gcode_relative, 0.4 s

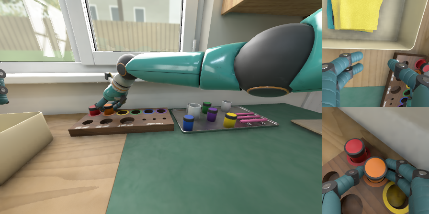R 665 112 60, 53 48 -70, 68 -74 0, 32, tips 0 -25 145, 12 24 147, -12 24 147. L 446 264 163, 18 -1 -98, 98 0 18, 42, tips 0 30 145, 12 -29 147, -12 -29 147. Base. Head -12 22. Camera 199 -19 234, 91 -19 -37, -21 -98 0

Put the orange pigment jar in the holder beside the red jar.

T1 G91 G1 X0.1 Y0.1 Z-2.6 A0.0 B0.0 C0.0 S17.5
T1 M100 (thumb) 0.0 -1.3 0.3
T1 M100 (index) 0.0 2.0 0.5
T1 M100 (middle) 0.0 0.9 0.0
T2 G91 G1 X0.0 Y0.0 Z0.0 A0.0 B0.0 C0.0 S41.8
